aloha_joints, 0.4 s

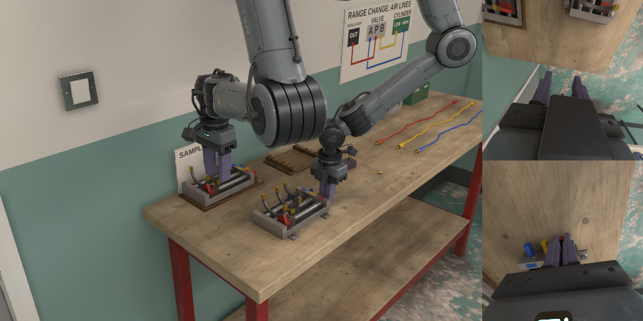R joints -26 21 -40 88 4 -55 -49, 115 -156 23, 0 -1 -100, -100 0 0, 9. L joints -36 13 -16 123 -3 -84 -66, 200 182 205, 0 0 -100, -100 0 0, 42. Torso joints 772. Base. Camera -528 760 692, 67 -60 -44, -68 -73 -3
[-0.633, 0.221, -0.285, 2.142, -0.055, -1.472, -1.155, 0.45, -0.456, 0.375, -0.703, 1.540, 0.067, -0.964, -0.849, 0.09, 0.772, 0.000, 0.000, 0.000]

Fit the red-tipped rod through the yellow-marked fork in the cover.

[-0.635, 0.219, -0.282, 2.143, -0.056, -1.472, -1.158, 0.45, -0.454, 0.370, -0.709, 1.541, 0.069, -0.965, -0.850, 0.00, 0.772, 0.000, 0.000, 0.000]
